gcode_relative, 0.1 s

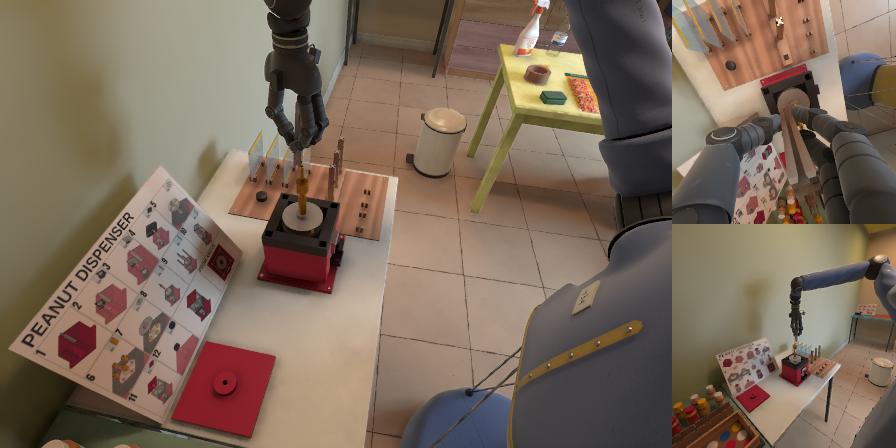R 749 -88 340, -3 1 -100, -99 11 3, 3, tips 0 -12 177, 15 18 179, -15 8 177. Base. Camera 402 451 788, 28 -61 -74, -89 -46 5

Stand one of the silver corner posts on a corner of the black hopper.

G91 G1 X3.2 Y22.3 Z-6.7 A0.0 B0.0 C0.0 S0.0
